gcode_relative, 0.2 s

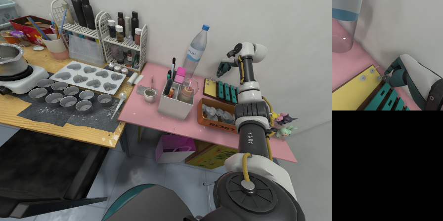R 482 -770 79, 0 0 -100, 87 -50 0, 0, tips 15 39 124, 16 54 125, 6 44 71, -10 41 63, -22 39 57. Base. Head -38 36. Camera 229 -59 430, 39 -49 -78, -57 -79 21

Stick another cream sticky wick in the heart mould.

M100 (thumb) 0.8 0.9 -1.1
M100 (index) 1.0 -0.8 -0.2
M100 (middle) 0.0 0.1 -1.2
